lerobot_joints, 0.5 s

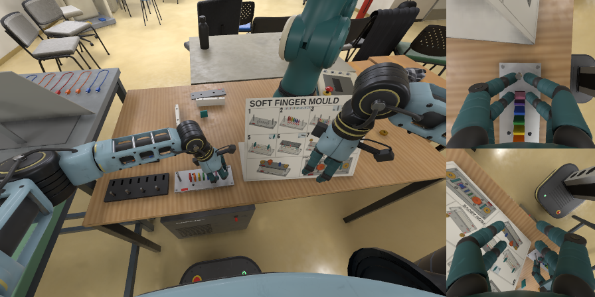R joints 77 85 -66 137 -83 98 97, 329 -284 210, 0 0 -100, -72 69 0, 48, tips 19 -32 131, 19 32 131, -19 32 131, -19 -32 131. L joints 71 23 -91 96 -104 64 -107, 434 -43 49, 2 -34 -94, -100 -1 -2, 7, tips 19 12 129, 19 -12 129, -19 -18 131, -19 16 131. Torso joints 649. Base. Camera 128 -11 591, 60 -8 -79, -13 -99 0
{"right_j1.pos": 76.7, "right_j2.pos": 84.8, "right_j3.pos": -66.3, "right_j4.pos": 137.5, "right_j5.pos": -83.0, "right_j6.pos": 97.8, "right_j7.pos": 96.7, "right_grip.pos": 43, "right_thumb_x.pos": 18.6, "right_thumb_y.pos": -32.2, "right_thumb_z.pos": 131.3, "right_index_x.pos": 18.6, "right_index_y.pos": 31.8, "right_index_z.pos": 130.9, "right_middle_x.pos": -18.6, "right_middle_y.pos": 31.9, "right_middle_z.pos": 130.9, "right_ring_x.pos": -18.6, "right_ring_y.pos": -31.8, "right_ring_z.pos": 130.9, "left_j1.pos": 70.6, "left_j2.pos": 22.8, "left_j3.pos": -90.6, "left_j4.pos": 96.0, "left_j5.pos": -104.4, "left_j6.pos": 64.2, "left_j7.pos": -106.8, "left_grip.pos": 6, "left_thumb_x.pos": 18.9, "left_thumb_y.pos": 11.8, "left_thumb_z.pos": 129.0, "left_index_x.pos": 18.6, "left_index_y.pos": -11.6, "left_index_z.pos": 129.1, "left_middle_x.pos": -18.6, "left_middle_y.pos": -17.6, "left_middle_z.pos": 130.8, "left_ring_x.pos": -18.6, "left_ring_y.pos": 15.9, "left_ring_z.pos": 130.8, "t1.pos": 648.6, "forward.pos": 0.0, "left.pos": 0.0, "turn_left.pos": 0.0}

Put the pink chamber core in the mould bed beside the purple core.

{"right_j1.pos": 76.7, "right_j2.pos": 84.9, "right_j3.pos": -66.3, "right_j4.pos": 137.5, "right_j5.pos": -83.0, "right_j6.pos": 97.8, "right_j7.pos": 96.7, "right_grip.pos": 43, "right_thumb_x.pos": 18.6, "right_thumb_y.pos": -31.7, "right_thumb_z.pos": 130.8, "right_index_x.pos": 18.6, "right_index_y.pos": 32.2, "right_index_z.pos": 131.0, "right_middle_x.pos": -18.6, "right_middle_y.pos": 32.2, "right_middle_z.pos": 131.0, "right_ring_x.pos": -18.6, "right_ring_y.pos": -32.2, "right_ring_z.pos": 131.0, "left_j1.pos": 69.3, "left_j2.pos": 21.8, "left_j3.pos": -90.7, "left_j4.pos": 93.0, "left_j5.pos": -102.9, "left_j6.pos": 63.5, "left_j7.pos": -109.3, "left_grip.pos": 0, "left_thumb_x.pos": 18.9, "left_thumb_y.pos": 11.9, "left_thumb_z.pos": 129.0, "left_index_x.pos": 18.6, "left_index_y.pos": -3.3, "left_index_z.pos": 125.8, "left_middle_x.pos": -18.6, "left_middle_y.pos": -13.5, "left_middle_z.pos": 128.7, "left_ring_x.pos": -18.6, "left_ring_y.pos": 11.9, "left_ring_z.pos": 128.8, "t1.pos": 648.6, "forward.pos": -0.2, "left.pos": -0.1, "turn_left.pos": 0.0}
